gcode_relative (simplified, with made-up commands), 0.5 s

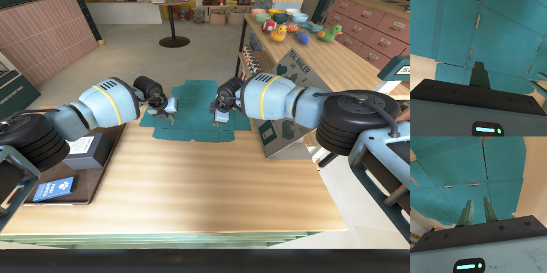R 693 -43 55, 30 21 -93, -95 5 -30, 24. L 705 148 55, 32 -19 -93, -2 -98 20, 0. Base. Head 0 50. Camera 197 0 539, 64 0 -77, 0 -100 0

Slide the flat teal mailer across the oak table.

T1 G91 G1 X1.7 Y-2.3 Z-35.7 A0.0 B0.0 C0.0 S0.0
T2 G91 G1 X1.0 Y0.9 Z-35.6
